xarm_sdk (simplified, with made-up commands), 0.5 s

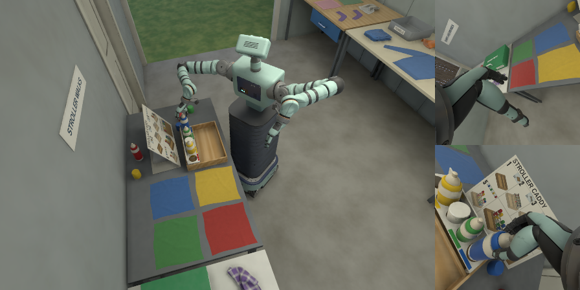R 456 -284 207, -1 0 -100, 96 -26 -1, 37, tips 13 10 104, 18 60 105, 3 59 105. L 415 379 397, 0 0 -100, -100 0 0, 81, tips 13 10 103, 18 -89 104, 3 -90 105. Base. Camera 1166 745 1356, -45 -46 -77, -65 76 -7
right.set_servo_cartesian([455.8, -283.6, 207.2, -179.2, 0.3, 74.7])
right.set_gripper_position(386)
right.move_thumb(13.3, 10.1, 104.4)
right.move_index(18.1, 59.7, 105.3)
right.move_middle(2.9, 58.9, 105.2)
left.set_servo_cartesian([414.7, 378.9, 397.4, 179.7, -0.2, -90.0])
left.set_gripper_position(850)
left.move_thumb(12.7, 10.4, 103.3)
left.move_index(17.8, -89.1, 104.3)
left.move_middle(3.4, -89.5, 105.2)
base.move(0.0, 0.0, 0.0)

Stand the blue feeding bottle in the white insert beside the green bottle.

right.set_servo_cartesian([456.2, -284.6, 197.7, -178.7, 0.4, 74.7])
right.set_gripper_position(231)
right.move_thumb(14.7, 38.8, 97.4)
right.move_index(17.0, 40.4, 99.3)
right.move_middle(4.1, 49.0, 101.2)
left.set_servo_cartesian([414.6, 378.9, 397.4, 179.7, -0.1, -90.0])
base.move(0.0, -0.1, 0.0)
